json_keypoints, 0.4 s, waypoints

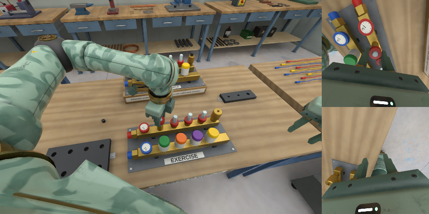R 488 -314 1023, 0 0 -100, -42 -91 0, 45. L 372 139 998, 1 1 -100, 100 -2 1, 34. Base. Head 24 50. Camera 133 31 1381, 59 26 -77, 40 -92 0
{"right": {"points": [487.5, -314.1, 1143.0, 501.1, -284.4, 1023.0, 474.0, -343.2, 1022.9]}, "left": {"points": [370.3, 137.9, 1117.8, 398.6, 138.7, 998.1, 345.0, 139.8, 997.5]}, "base": [0.0, 0.0, 0.000], "head": [0.413, 0.871]}

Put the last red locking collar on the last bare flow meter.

{"right": {"points": [487.8, -314.8, 1143.6, 501.4, -285.1, 1023.7, 474.3, -343.8, 1023.5]}, "left": {"points": [371.5, 138.6, 1103.8, 394.1, 138.4, 983.8, 349.5, 140.1, 983.7]}, "base": [0.1, 0.0, 0.000]}
